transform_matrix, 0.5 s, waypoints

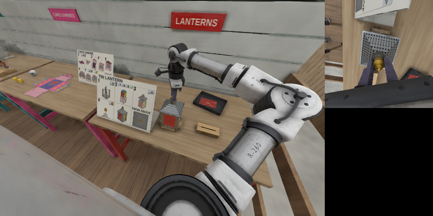R 695 163 1028, 0 1 -100, 89 47 1, 26. Base. Camera 244 33 1406, 64 28 -71, 40 -92 0
matrix: -0.465 0.885 0.005 0.695 0.885 0.465 0.005 0.163 0.002 0.006 -1.000 1.028; gripper: 0.026
base: 0.000 0.000 0.000

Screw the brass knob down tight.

matrix: 0.622 0.783 0.006 0.695 0.783 -0.622 0.003 0.164 0.006 0.002 -1.000 1.028; gripper: 0.000
